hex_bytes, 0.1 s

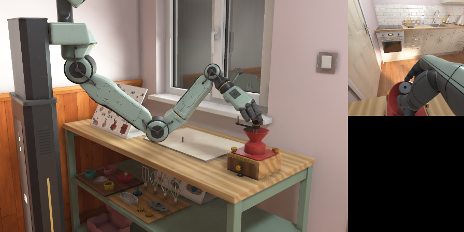R 340 348 1415, 54 83 14, 24 1 -97, 26, tips 19 25 149, 20 88 150, 8 52 89, -13 48 79. Base. Camera 573, 0 23 97, 100 0 0

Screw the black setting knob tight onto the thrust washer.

7FC8048018207F17D1C75800800800800800800800800800800800800800800800
